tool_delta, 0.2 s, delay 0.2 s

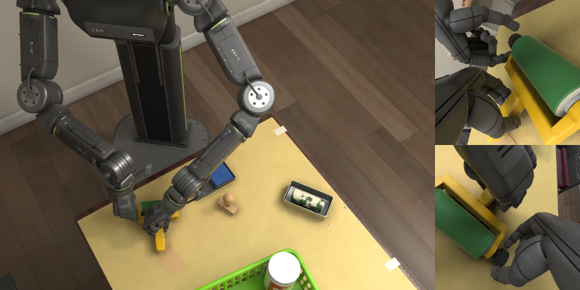R -238 1325 602, -4 95 32, 13 33 -94, 19, tips 13 17 104, 12 61 105, 6 37 62, -8 35 54, -19 33 47. L -157 1336 541, 5 92 -38, 99 0 14, 17, tips 12 -25 104, 19 -54 105, 4 -55 105, -8 -36 47, -19 -35 43. Base. Camera 2107, 1 85 53, 100 -1 0

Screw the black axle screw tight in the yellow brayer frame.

R500479487455498503501t500500500i500500500m500500499r500499501l501500501 L502500504500501500485t505471487i499513495m500514494r500501501l500500500 B500500500
